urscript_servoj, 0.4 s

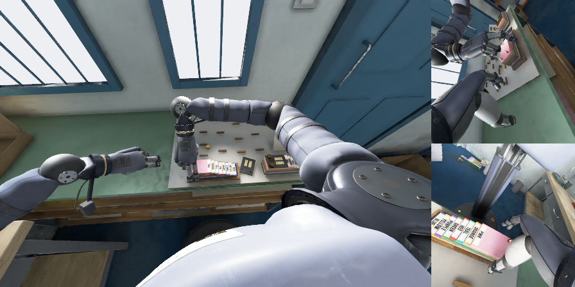R joints 65 25 -76 96 106 -97 -86, 377 -53 94, -3 -5 -100, -93 38 1, 94, tips 15 -8 124, 24 101 125, 6 101 125, -10 40 66, -22 39 59. L joints 60 62 -77 124 81 -40 -46, 437 119 109, 38 -11 -92, 10 99 -8, 72, tips 15 -3 124, 24 -90 125, 6 -90 126, -10 -40 66, -21 -39 60. Torso joints 696. Base. Head -23 55. Camera 117 -28 597, 53 -22 -82, -39 -92 0
servoj([1.1310, 0.4387, -1.3341, 1.6779, 1.8435, -1.6864, -1.4927]) # right
rq_move(6) # right
set_thumb([0.015, -0.008, 0.124]) # right
set_index([0.024, 0.101, 0.125]) # right
set_middle([0.006, 0.101, 0.125]) # right
set_ring([-0.010, 0.040, 0.066]) # right
set_little([-0.022, 0.039, 0.059]) # right
servoj([1.0453, 1.0736, -1.3478, 2.1630, 1.4076, -0.7059, -0.8014]) # left
rq_move(65) # left
set_thumb([0.015, -0.003, 0.124]) # left
set_index([0.024, -0.090, 0.125]) # left
set_middle([0.006, -0.090, 0.126]) # left
set_ring([-0.010, -0.040, 0.066]) # left
set_little([-0.021, -0.039, 0.060]) # left
set_torso([0.696])
set_base([0.000, 0.000, 0.0000])
set_head([-0.3991, 0.9579])

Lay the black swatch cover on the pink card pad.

servoj([1.1492, 0.4903, -1.3057, 1.7576, 1.8543, -1.6853, -1.4504]) # right
set_middle([0.006, 0.102, 0.125]) # right
servoj([1.0456, 1.0728, -1.3480, 2.1643, 1.4046, -0.7067, -0.7980]) # left
set_middle([0.006, -0.090, 0.125]) # left
set_base([0.000, 0.000, -0.0006])
